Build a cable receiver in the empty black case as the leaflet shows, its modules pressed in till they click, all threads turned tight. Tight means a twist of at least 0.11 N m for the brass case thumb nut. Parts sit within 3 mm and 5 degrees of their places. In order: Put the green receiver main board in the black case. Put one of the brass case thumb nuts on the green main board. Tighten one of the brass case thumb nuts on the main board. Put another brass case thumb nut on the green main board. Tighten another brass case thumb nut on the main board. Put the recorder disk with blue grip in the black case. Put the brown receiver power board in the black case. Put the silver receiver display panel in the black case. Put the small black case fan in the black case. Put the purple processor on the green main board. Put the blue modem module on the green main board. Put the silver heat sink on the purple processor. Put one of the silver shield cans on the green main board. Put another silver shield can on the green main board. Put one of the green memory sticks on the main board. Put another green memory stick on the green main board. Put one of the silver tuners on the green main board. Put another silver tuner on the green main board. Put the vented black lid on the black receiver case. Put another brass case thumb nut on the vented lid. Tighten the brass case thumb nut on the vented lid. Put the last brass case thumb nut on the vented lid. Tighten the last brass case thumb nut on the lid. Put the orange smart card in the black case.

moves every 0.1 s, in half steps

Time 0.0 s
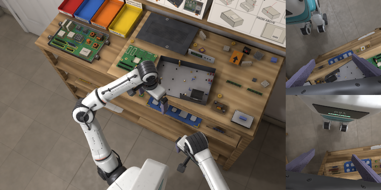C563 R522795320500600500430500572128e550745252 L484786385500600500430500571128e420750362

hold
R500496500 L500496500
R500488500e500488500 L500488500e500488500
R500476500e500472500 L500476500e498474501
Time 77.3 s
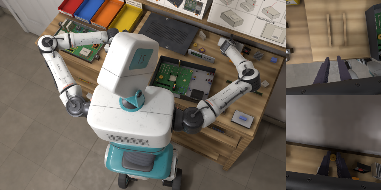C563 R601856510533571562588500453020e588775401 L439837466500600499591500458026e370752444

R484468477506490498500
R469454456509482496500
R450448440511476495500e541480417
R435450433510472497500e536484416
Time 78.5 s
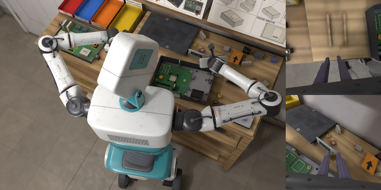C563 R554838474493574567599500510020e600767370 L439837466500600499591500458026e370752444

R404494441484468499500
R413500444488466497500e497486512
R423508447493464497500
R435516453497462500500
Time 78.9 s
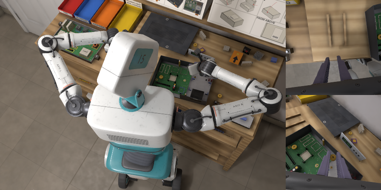C563 R534838461479580557594499535020e600765372 L439837466500600499591500458026e370752444

R447522457500462503500e502518489
R451522459501464502500
R455522461504466502500
R473520473509474509500
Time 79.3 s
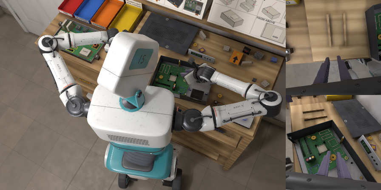C563 R523843452464579550580499560020e600768370 L439837466500600499591500458026e370752444

R492518486514484512500e507530458
R506520498513494511500
R512520506509500509500
R509514506505502504500
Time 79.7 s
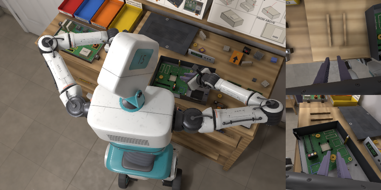C563 R523847451454571553576500565020e601773363 L439837466500600499591500458026e370752444

hold
hold
hold
R497508500
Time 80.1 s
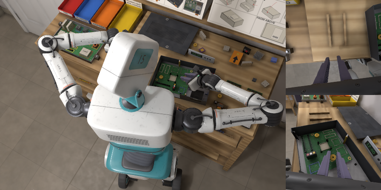C563 R524848451454571554576500565020e601773362 L439837466500600499591500458026e370752444

R497518500498500501500
R500520500
R500516500
R500508500
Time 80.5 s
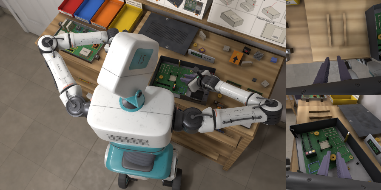C563 R523851451454571554576500565020e601774364 L439837466500600499591500458026e370752444

hold
hold
R500500500500500500510
R500500500500500500507
hold
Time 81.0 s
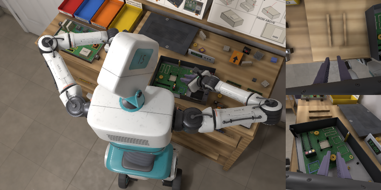C563 R523852451454571554576500565020e601774364 L439837466500600499591500458026e370752444

hold
hold
hold
R500500500498500497500
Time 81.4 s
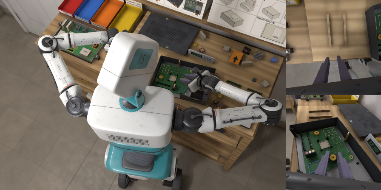C563 R523852451454571554576500564027e601774364 L439837466500600499591500458026e370752444

R500498500493500493500
R498498501486500488500
R500502500480500482500
R502504499475500479500
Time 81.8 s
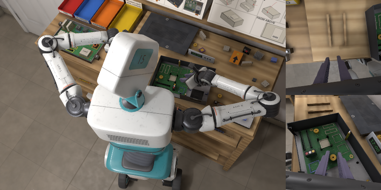C563 R523852451463582544576500564027e600772371 L439837466500600499591500458026e370752444

R503504498472500478500
R503504498472500478500
R502504496473500475500
R502502496473500475500
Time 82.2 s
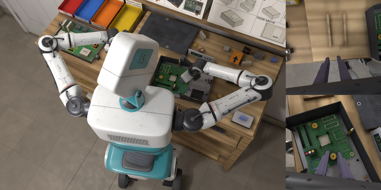C563 R524853450479594525576500564027e595765387 L439837466500600500591500458026e370752444

R502502499474500477500e457466575
R503502498474498477500
R503500498474498477500
R500500497477500482500
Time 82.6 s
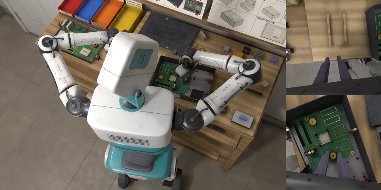C563 R524853450495600505576500565027e585759402 L439837466500600500591500458026e370752444

R500504497485500486500
R502506499493500493500
R502504499
hold
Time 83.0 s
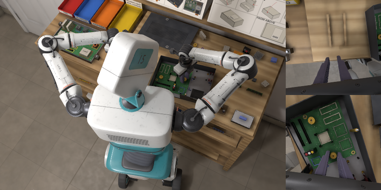C563 R525854449500600500576500565027e581759408 L439837466500600499591500458026e370752444

R500500500500500500500
hold
R500500500500478500500
R500500500500438500500
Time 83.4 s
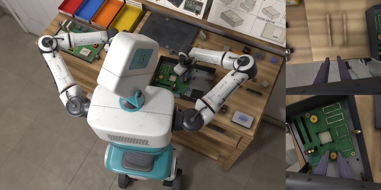C563 R525854449500600500567500575027e581759408 L439837466500600499591500458026e370752444

R500500500500410500500e502498499
R501500502500402500500
R500498500500402500500
R500500500500402500500
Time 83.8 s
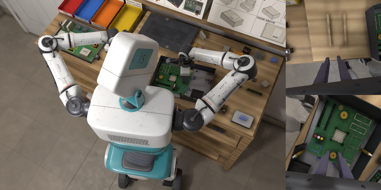C563 R525853449500600500498500600027e581759408 L439837466500600499591500458026e370752444

R500500500500402500500e502500499
R500500500500402500500
R500500500500400500500
R500502500498400501500
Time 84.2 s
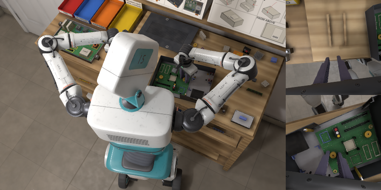C563 R525853449500600500430500571027e581760407 L439837466500600499591500458026e370752444

R500502500498402501500e502498499
R500500500500402500500
R499498498500402500500
R499500498500402500500
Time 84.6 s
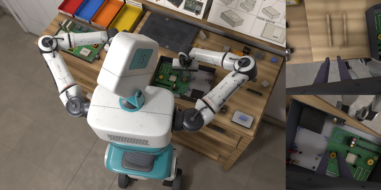C563 R525854449500600499400500503027e582761407 L439837466500600499591500458026e370752444

R500500500500424500495
R500502500500464500500
hold
hold
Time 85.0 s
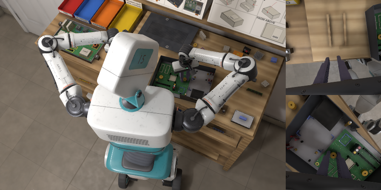C563 R525854449500600500402500478022e582762407 L439837466500600499591500458026e370752444

R498500501500500500495
hold
R498500501501500502495
hold
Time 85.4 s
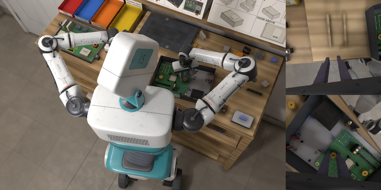C563 R525854449500600500402500478021e582762407 L439837466500600499591500458026e370752444

hold
R498500501500546500500e497492502
R498500501500590500500
R498500501500604500500
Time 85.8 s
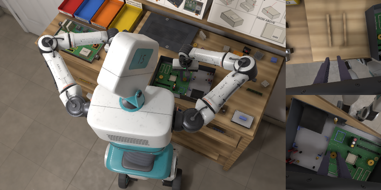C563 R525854449500600500402500521021e582761408 L439837466500600499591500458026e370752444

R498500501500606500500e498496501
R498500501500606500500
R498500501500606500500
R498500501500606500500e497498502
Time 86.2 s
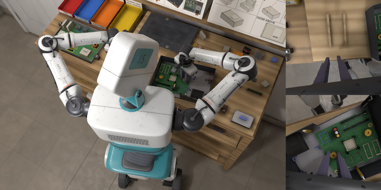C563 R525854449500600499448501586021e581761408 L439837466500600499591500458026e370752444

R498500501500606500500
R498500501500606500500
R498500501500606500500e498494501
R498500501502606499500
